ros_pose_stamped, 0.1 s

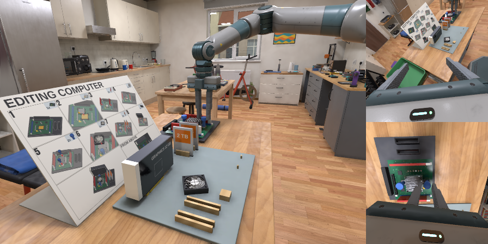R 624 -334 83, 0 0 -100, -92 39 0, 33. L 554 482 329, 48 -62 -62, -86 -47 -19, 128. Base. Camera 552 478 337, 19 -93 -32, -98 -19 -3
right_pose: {position: {x: 0.6244, y: -0.3336, z: 0.0833}, orientation: {x: 0.552, y: -0.834, z: 0.000, w: 0.002}}
right_gripper: {position: 0.0326}
left_pose: {position: {x: 0.5543, y: 0.4820, z: 0.3286}, orientation: {x: 0.751, y: -0.494, z: 0.414, w: 0.143}}
left_gripper: {position: 0.1280}
base: {forward: 0.0000, left: 0.0000, turn_left: 0.000}

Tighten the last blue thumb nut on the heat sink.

right_pose: {position: {x: 0.6238, y: -0.3343, z: 0.0834}, orientation: {x: 0.769, y: -0.640, z: 0.000, w: -0.002}}
left_pose: {position: {x: 0.5541, y: 0.4821, z: 0.3285}, orientation: {x: 0.751, y: -0.494, z: 0.415, w: 0.142}}
